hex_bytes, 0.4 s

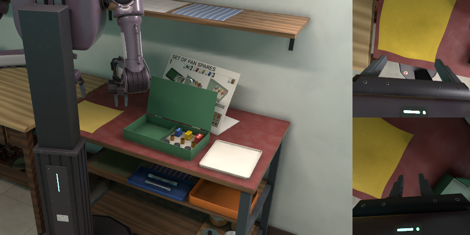R -237 824 1701, -2 99 17, 99 0 11, 33. L -454 756 1657, 7 98 19, 95 0 -32, 110. Base. Camera 1702, 1 46 89, 100 -3 0

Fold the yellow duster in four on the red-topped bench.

8157838098387C16A495F89677C8777977B5A215D1800800800
